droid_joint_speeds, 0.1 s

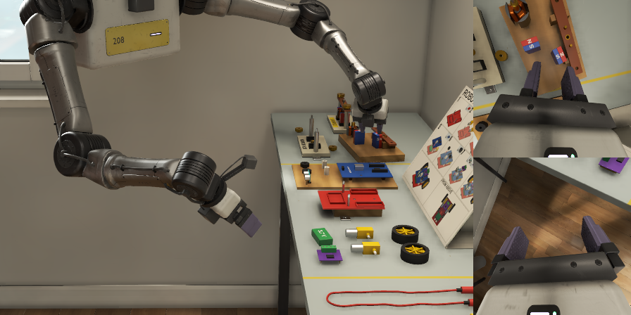R joints 33 13 -15 71 59 -88 112, 596 -153 906, 6 66 -74, 99 -15 -5, 94. L joints 63 62 -90 82 56 -92 -38, 459 559 919, -24 54 -81, 91 41 0, 38. Torso joints 441. Base. Camera 1554 -1152 1557, -65 68 -35, 72 69 0

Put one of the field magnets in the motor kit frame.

[0.00, 0.00, 0.00, 0.00, 0.00, 0.00, 0.00, 0.00, -0.03, 0.18, -0.07, 0.24, -0.26, 0.31, -0.47, 0.48, 0.000, 0.000, 0.000, 0.00]
